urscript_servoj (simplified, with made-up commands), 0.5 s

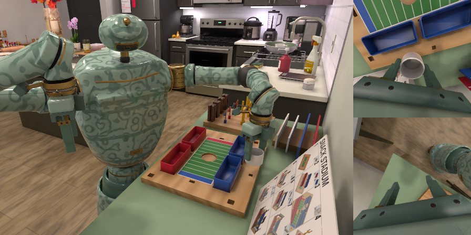R joints 129 59 -82 115 -121 142 111, 429 -272 272, 1 0 -100, -97 26 -1, 71. L joints 109 47 -91 92 131 -113 83, 565 263 114, 0 0 -100, 0 100 0, 57. Torso joints 210. Base. Camera 1009 -336 566, -77 49 -41, 54 84 0
right: servoj([2.2553, 1.0253, -1.4375, 1.9988, -2.1038, 2.4726, 1.9351])
right: rq_move(91)
left: servoj([1.9040, 0.8140, -1.5828, 1.6080, 2.2825, -1.9757, 1.4441])
left: rq_move(122)
set_torso([0.210])
set_base([0.000, 0.000, 0.0000])

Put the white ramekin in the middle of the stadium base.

left: servoj([1.9038, 0.8141, -1.5825, 1.6071, 2.2829, -1.9758, 1.4431])
left: rq_move(128)
set_base([-0.026, -0.037, 0.0813])
